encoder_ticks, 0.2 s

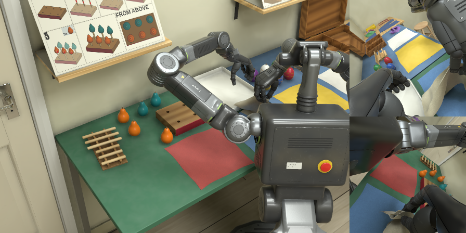R joints 114 13 -66 112 114 -75 -11, 312 87 153, 0 -1 -100, -42 91 -1, 0, tips 15 39 123, 21 53 127, 5 55 125, -13 47 122, -28 49 109. L joints -18 125 51 112 141 -55 -20, 450 163 154, -14 -8 -99, -46 89 0, 62, tips 15 -8 124, 21 -85 125, 4 -86 125, -13 -86 122, -28 -89 109. Torso joints 110. Base. Camera -971 414 1083, 78 2 -62, 2 -100 0
3345,2196,1297,3317,3345,1195,1923,0,15,39,123,21,53,127,5,55,125,-13,47,122,-28,49,109,1838,3473,2625,3320,3650,1417,1815,62,15,-8,124,21,-85,125,4,-86,125,-13,-86,122,-28,-89,109,110,0,0,2048

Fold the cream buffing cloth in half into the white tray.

3346,2196,1297,3317,3345,1195,1923,0,21,75,104,19,28,114,5,45,120,-13,47,122,-27,49,109,1824,3464,2622,3319,3665,1414,1812,62,15,-8,124,21,-86,126,4,-86,125,-13,-86,121,-28,-90,109,110,0,0,2048
